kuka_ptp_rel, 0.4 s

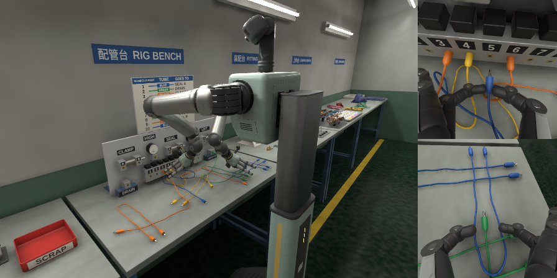R joints 86 -6 -143 101 -77 6 16, 325 -218 30, -14 -66 -74, -99 6 13, 36, tips 0 -27 129, 23 103 129, 0 26 131, -23 102 129. L joints 86 18 -127 105 -49 -51 -98, 554 89 58, 62 2 -79, 2 -100 -1, 7, tips 0 16 129, 23 -102 130, 0 -9 132, -23 -104 128. Torso joints 867. Base. Camera -453 863 637, 67 -68 -29, -72 -70 -2

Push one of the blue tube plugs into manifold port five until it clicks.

R: PTP_REL {A1 0.08, A2 0.05, A3 0.06, A4 0.16, A5 -0.04, A6 -0.01, A7 0.08}
L: PTP_REL {A1 -1.47, A2 0.87, A3 1.67, A4 -2.94, A5 2.55, A6 0.24, A7 -5.73}
L: GRIP(0.0)
